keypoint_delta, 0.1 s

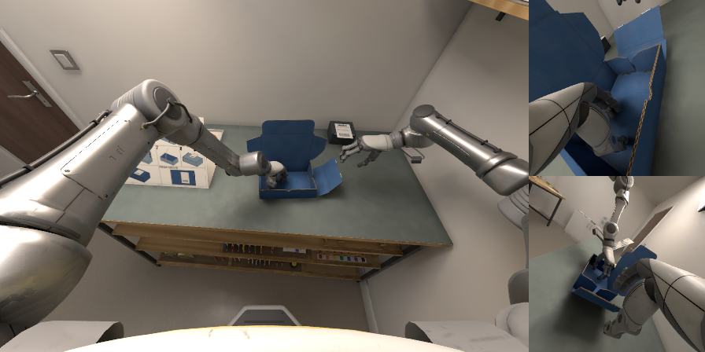R 339 554 529, -36 93 10, -92 -37 12, 65, tips 11 7 134, 25 88 136, 7 87 135, -11 43 71. L 50 684 517, 0 100 0, -69 0 -73, 46, tips 14 -23 133, 26 -88 135, 6 -82 135, -11 -44 70. Base. Head 0 50. Camera 702, 0 77 64, 100 0 0

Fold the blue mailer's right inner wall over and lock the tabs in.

R515516503493496502512506490t502510500i500497500m500498500r500500500 L499512498493498494500501500t499504501i500502500m500498501r500500500 B500500500
